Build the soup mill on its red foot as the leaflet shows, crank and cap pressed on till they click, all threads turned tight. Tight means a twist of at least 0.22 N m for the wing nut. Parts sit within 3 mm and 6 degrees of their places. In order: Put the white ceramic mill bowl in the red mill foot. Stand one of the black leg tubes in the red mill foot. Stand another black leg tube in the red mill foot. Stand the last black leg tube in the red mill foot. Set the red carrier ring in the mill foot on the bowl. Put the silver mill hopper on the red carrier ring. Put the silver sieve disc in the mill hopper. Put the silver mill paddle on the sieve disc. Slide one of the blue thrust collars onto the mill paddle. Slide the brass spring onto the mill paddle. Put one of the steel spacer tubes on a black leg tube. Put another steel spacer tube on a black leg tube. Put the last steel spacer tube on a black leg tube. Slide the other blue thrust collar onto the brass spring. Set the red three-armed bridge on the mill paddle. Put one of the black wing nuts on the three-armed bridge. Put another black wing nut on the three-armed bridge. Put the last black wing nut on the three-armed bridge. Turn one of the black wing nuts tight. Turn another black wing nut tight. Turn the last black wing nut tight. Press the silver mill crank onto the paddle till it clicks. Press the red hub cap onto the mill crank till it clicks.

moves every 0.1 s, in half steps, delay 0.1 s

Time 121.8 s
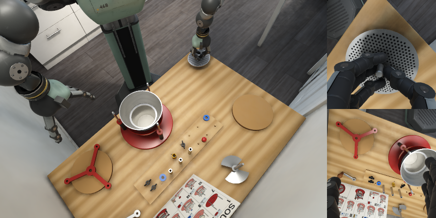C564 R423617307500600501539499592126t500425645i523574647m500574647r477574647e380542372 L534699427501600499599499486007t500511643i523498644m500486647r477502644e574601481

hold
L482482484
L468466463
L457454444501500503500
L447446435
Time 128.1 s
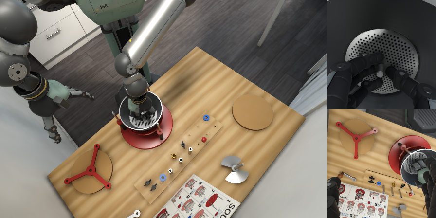C564 R422617307501600501539499592126t500425645i523574647m500574647r477574647e380542373 L462682335493600500599507486021t500519644i523489645m500480646r477491644e506584394

Lt500509501i500491502m500498500r500488502
Lt500506501i500495501m500501500
L501494503t500505501
L501474503t500504501
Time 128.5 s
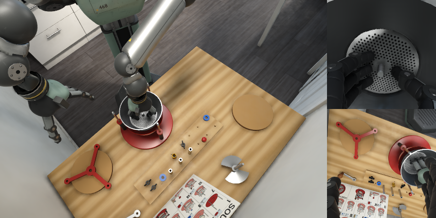C564 R422617307501600501539499592126t500425645i523574647m500574647r477574647e380542373 L462681335493600500599507486029t500525644i523480646m500478646r477480646e506584394

L501452503t500500501
L501438504t500497500
L501432504t500495500
L501432504
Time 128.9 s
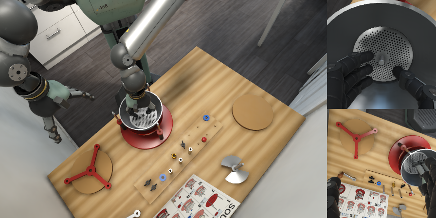C564 R422617307501600501539499592126t500425645i523574647m500574647r477574647e379542373 L462669335493600500599507486029t500525645i523479646m500479646r477480646e507577396

L501430503
L501424503e481452515
L501420503e473442519
L501432504e476454516
